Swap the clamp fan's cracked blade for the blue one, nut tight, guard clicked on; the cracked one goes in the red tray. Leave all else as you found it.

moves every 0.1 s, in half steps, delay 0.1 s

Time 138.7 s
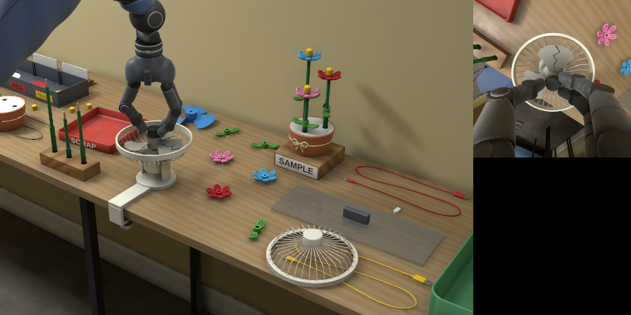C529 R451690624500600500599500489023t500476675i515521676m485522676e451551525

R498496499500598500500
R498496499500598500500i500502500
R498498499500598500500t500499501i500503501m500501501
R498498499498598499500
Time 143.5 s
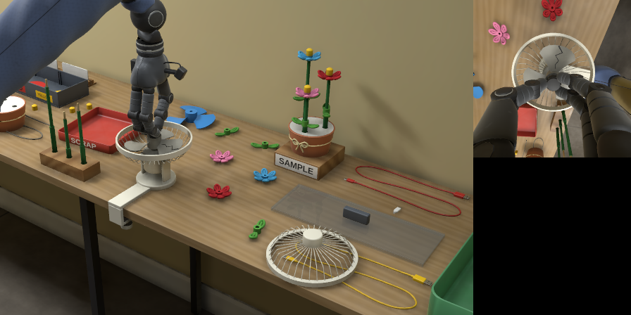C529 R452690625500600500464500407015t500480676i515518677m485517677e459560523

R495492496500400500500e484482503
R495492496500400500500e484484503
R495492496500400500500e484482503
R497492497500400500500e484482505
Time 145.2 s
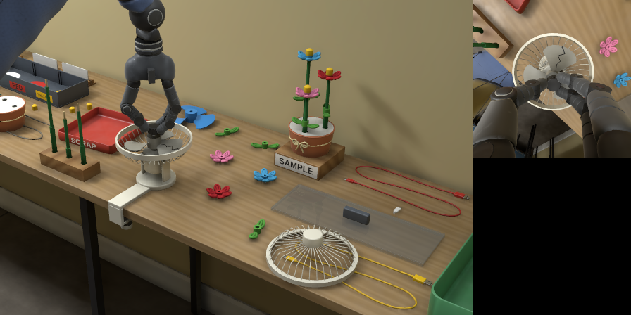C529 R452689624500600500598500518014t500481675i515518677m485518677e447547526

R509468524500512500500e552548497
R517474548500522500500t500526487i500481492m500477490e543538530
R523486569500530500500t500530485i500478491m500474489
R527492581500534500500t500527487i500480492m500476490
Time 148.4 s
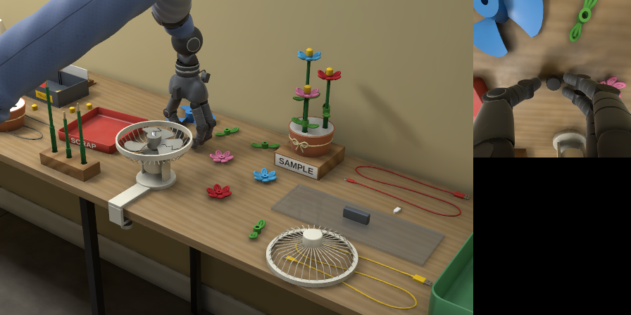C529 R469720671500600500579500438043t500467676i515532678m485532678e467578573

R497414497500510500500t500504500i500496500m500495500
R497400497498534499500t500504500i500496500m500495500
R495394490498558499500t500504500i500496500m500495500
R489396475498568499500t500501500i500499500m500499500
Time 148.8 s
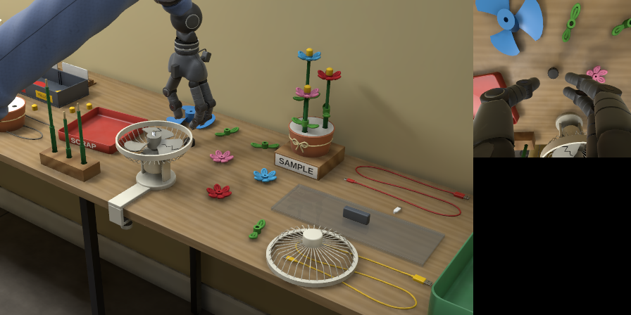C529 R469704670500600500572500430043t500466676i515532678m485532678e464571568

R482406454500570500500t500507499i500495499m500495499e509492437
R472430427500570500500t500500501i500500501m500499500
R466454408497570501500t500508498i500494499m500493498
R462478400497568501500t500499501i500500501m500501501
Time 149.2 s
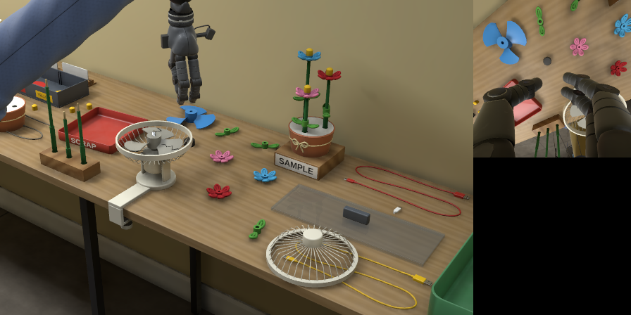C529 R466685661500600501529501404035t500471676i515529677m485528678e465568553

R459490397497570501500
R459498397497568501500m500503501
R460500402497566501500i500501500e508516420
R462510407496564501500e479476427
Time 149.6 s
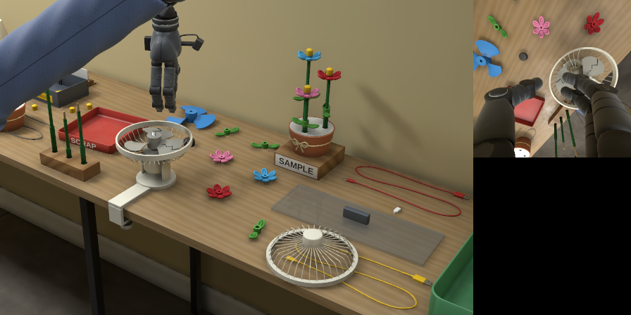C529 R458682641500600502481502402035t500470677i515528678m485528678e471574533

R465520416496558501500e475470438
R478536446497542501500e498502468
R491550476499526502500
R499546496498512499500
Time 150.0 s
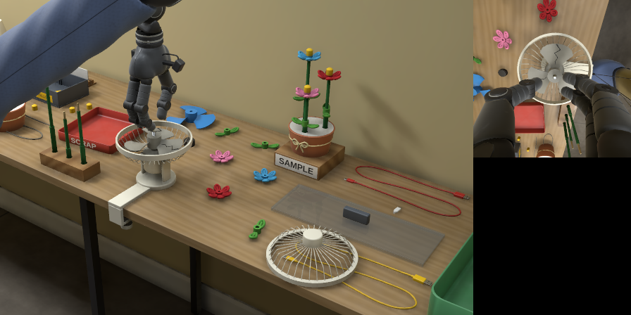C529 R452686625500600501444501417036t500470677i515529678m485529678e468571520

R498532499t500506500i500495500m500495500
R494514498500500500500i500490500m500490500
R495506496t500506500i500495500m500495500
R499500497t500501500i500495500m500495500
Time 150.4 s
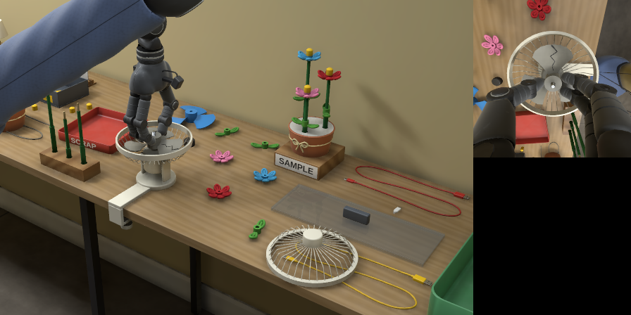C529 R452695624500600500439500421029t500474677i515525678m485525678e471575522

Rt500506498i500497499m500497499
R498500499t500514495i500491497m500491497
Rt500522491i500486494m500485494
Rt500522491i500485494m500484494
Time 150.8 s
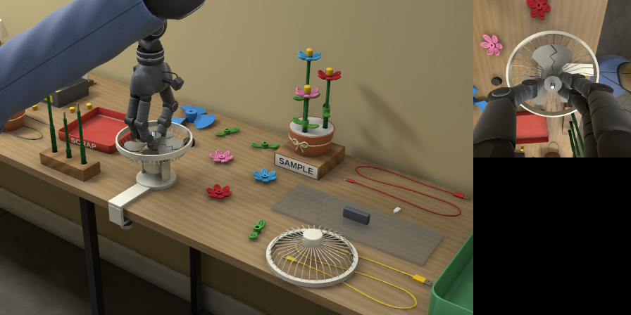C529 R452695624500600500439500421024t500475677i515522678m485522678e472576521

Rt500522491i500485494
Ri500485495
hold
R496488499
R496474499
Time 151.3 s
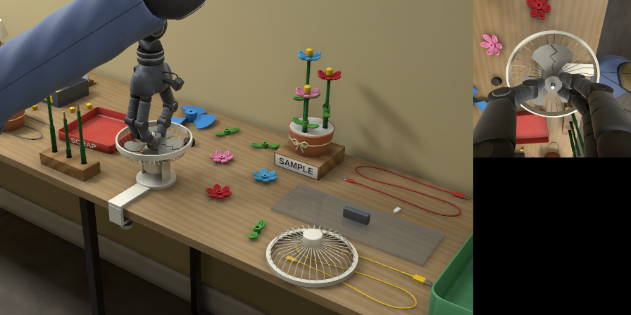C529 R452695625500600500439500421022t500476676i515521677m485521678e472576522

R497452497
R497436497
R487434513500504500500
R472440537500512500500
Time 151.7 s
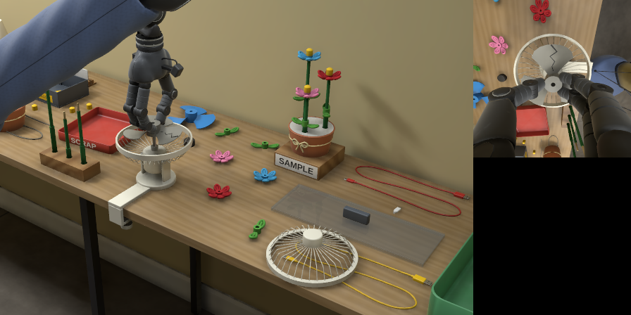C529 R452685625500600500439500421022t500476676i515521678m485521678e469572519

R458460562498522499500
R448482577500532500500
R442496584500536500500
R441496585502538501500
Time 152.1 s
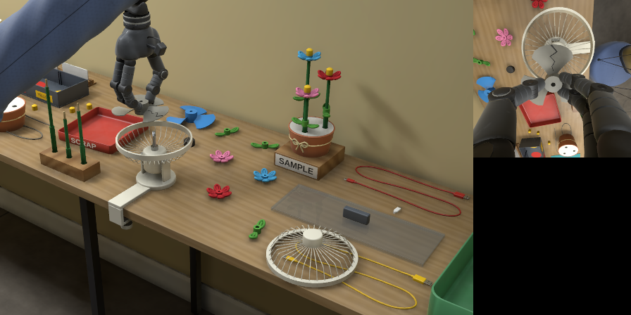C529 R444679636500600500428500430022t500476676i515521678m485521678e464565531

R439496585502538501500
R439496585502538501500
R441498585502538501500
R441498585502538501500
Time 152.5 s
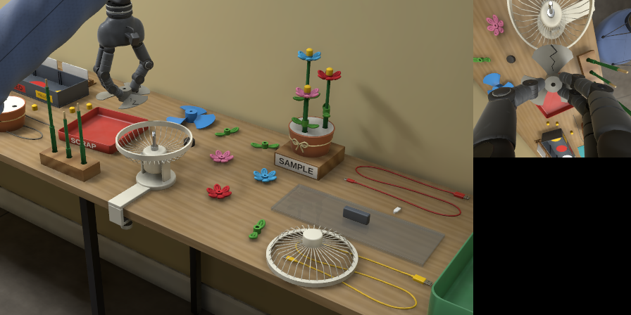C529 R431679656501600499411500455022t500476676i515521678m485521678e458560552

R441500585504538501500
R441504585504538501500
R445522579502538501500
R451544570502538501500
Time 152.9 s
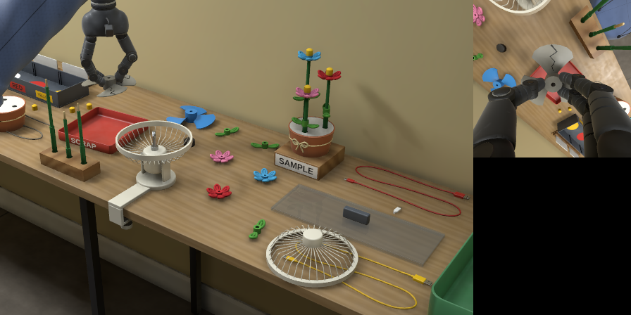C529 R419680674501600499402500481022t500476676i515521678m485521678e451557571

R463568553502538501500e518560578
R478582533504538501500e541580560
R491586514504528501500e540572543
R497574501e528550531
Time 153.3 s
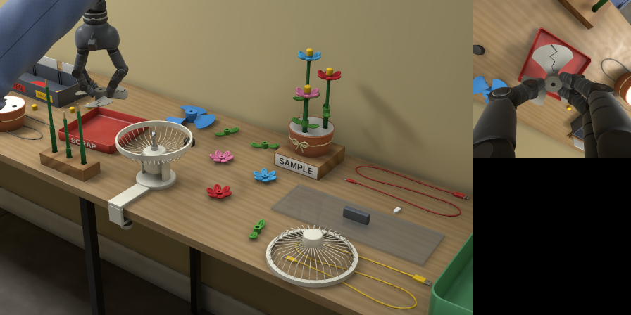C529 R412695684500600499400500508022t500476676i515521678m485521678e451567589

R497556497502502501500
R499542497
R499526497
R500510500
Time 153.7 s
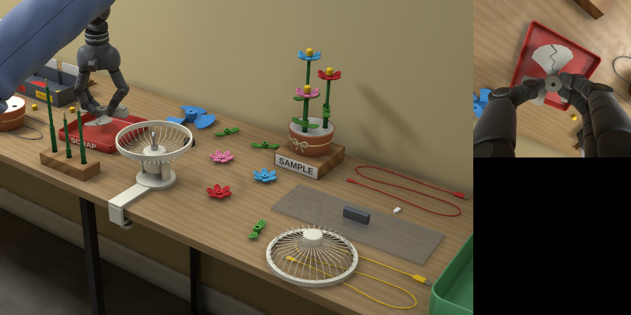C529 R412707685500600500400500510022t500476676i515521678m485521678e455574594

R499502497
hold
hold
R498498499
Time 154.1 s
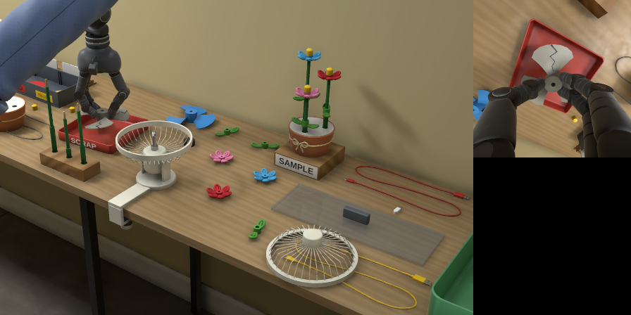C529 R412708684500600500400500510022t500476676i515521678m485521678e455575594

R499510497
R499524496
R499532496
R499530497
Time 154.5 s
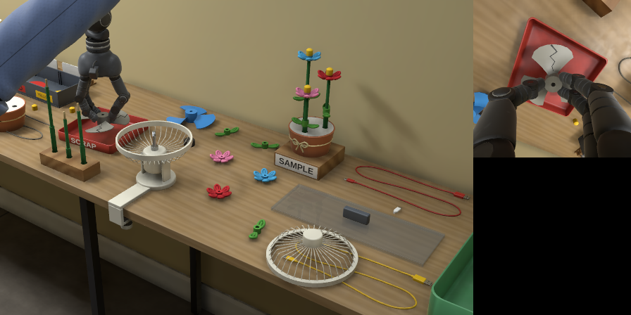C529 R412712684500600500400500510022t500476676i515521678m485521678e456576595

R497524497
R497518497t500516494i500488496m500488496
R498508499t500505499i500496499m500496499
R498502499t500499500i500501500m500501500
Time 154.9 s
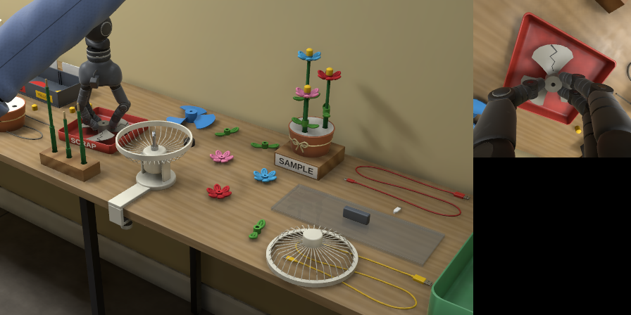C529 R412717684500600500400500510023t500476676i515521678m485521678e456578597

Rt500498500i500502500m500502500
Rt500497500i500503500m500503500
Rt500496500i500504500m500504500
Rt500495500i500506500m500506500
hold
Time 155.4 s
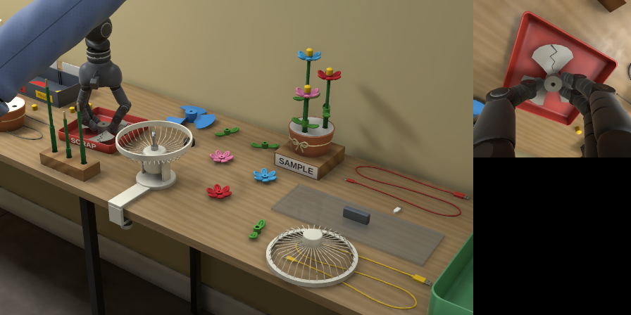C529 R412718684500600500400500510030t500472677i515525678m485525678e456579597

Rt500498500
Ri500502500
R498494499t500496500i500504500m500504500
R498482499i500505500m500505500
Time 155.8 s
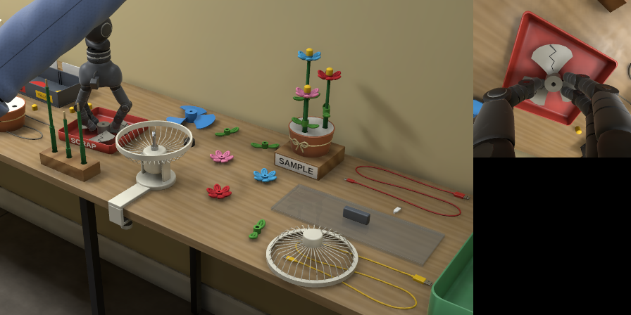C529 R412718684500600500400500510038t500469677i515529678m485529678e456579597

R498466499500502500500t500496500
R504448501500510500500
R509438503500520500500t500504500i500496500m500496500
R526440509500530500500t500506499i500495499m500496499
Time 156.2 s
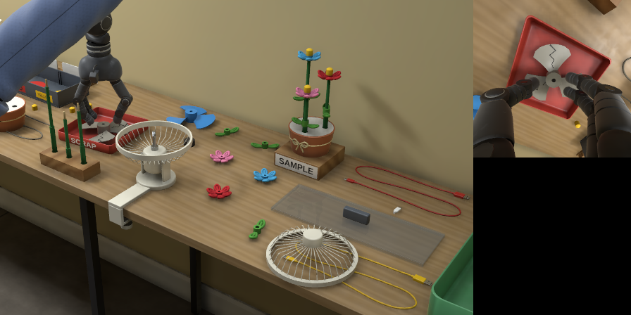C529 R413712684500600500401500513047t500464677i515534678m485534678e456576595

R542450514500536500500t500503500i500497500m500497500
R556468521500538500500t500505498i500496499m500496499
R561482525499536497500t500512497i500491498m500490498
R563494526499536497500t500503500i500498500m500499500e510522508
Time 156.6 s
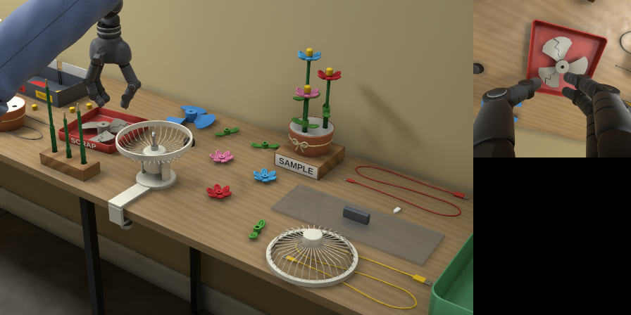C529 R421702687499600500407499536038t500469676i515530678m485530678e457575590

R564496524501538498500t500496502i500502501m500502501
R566498523500538500500t500493502
R566496525501536498500
R563496526501536498500
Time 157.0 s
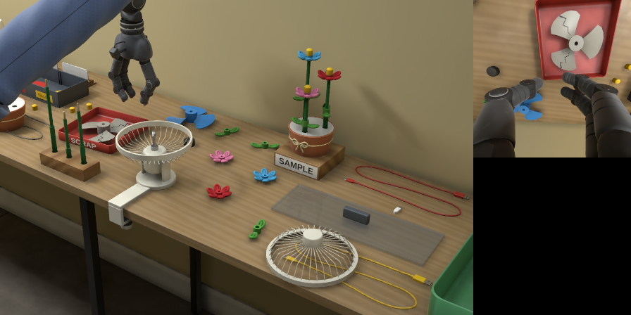C529 R435702693499600500420500560035t500471676i515528678m485528678e459578591

R563496526501538498500
R564496524501536498500
R566496525501536498500
R566498525501532498500
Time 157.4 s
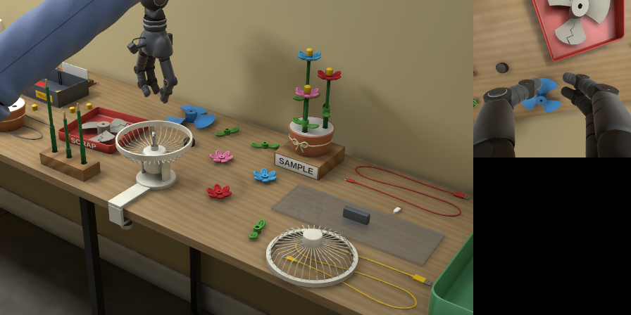C529 R449701699500600500439500579037t500469677i515529678m485529678e460581593

R567498527501528498500
R563504526501516498500
R558510522
R540518514
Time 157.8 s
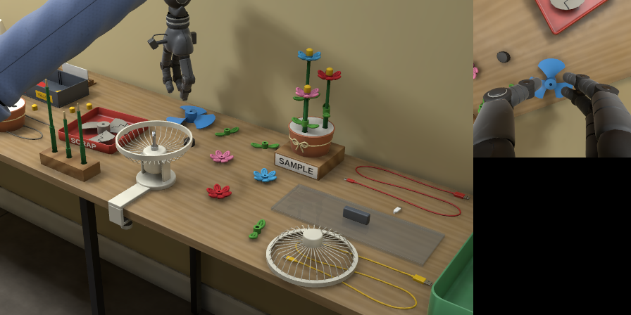C529 R463702704500600499455500589037t500469677i515529678m485529678e460584597

R523522508
R508516503
hold
hold
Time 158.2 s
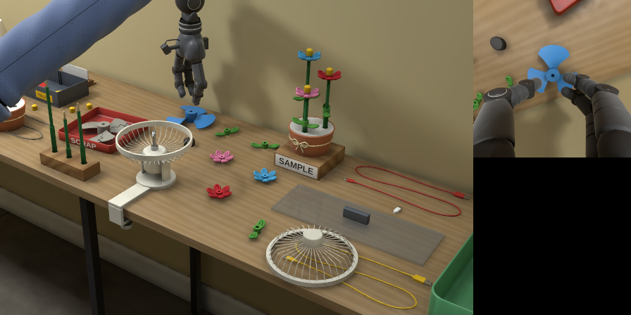C529 R469707707500600499455500589037t500469677i515529678m485529678e460587600

R497496497
hold
hold
hold
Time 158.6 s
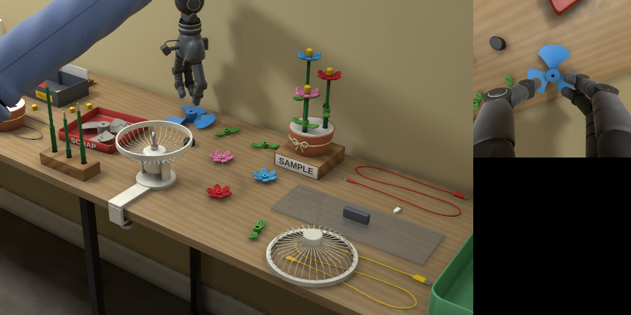C529 R469707707500600500455500589037t500469677i515529678m485529678e460587600

R497512497
R497530497
R499542497
R499540497
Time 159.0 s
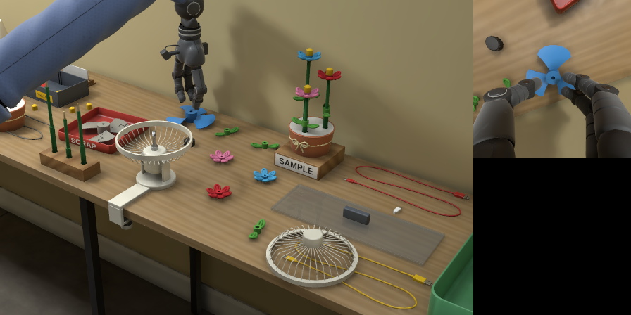C529 R469711706500600500455500589037t500469677i515529678m485529678e461589601

R499530497
R497522497t500504500i500496500m500496500
R497512497t500508500i500493500m500493500
R499506497t500505499i500496499m500496499
